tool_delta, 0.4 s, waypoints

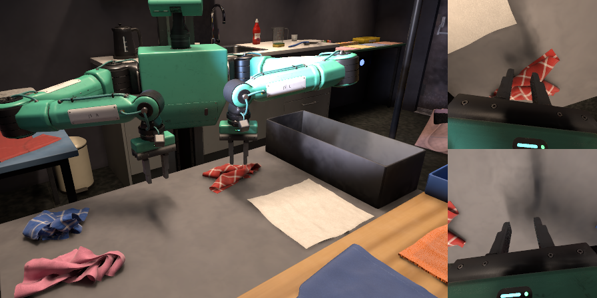R -197 442 835, 1 100 1, -83 1 -55, 40. L 37 436 921, 0 100 0, -100 0 6, 30. Base. Camera 534, -1 40 92, 100 2 0

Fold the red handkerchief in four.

R500500500 L515533523500501442500 B500500500
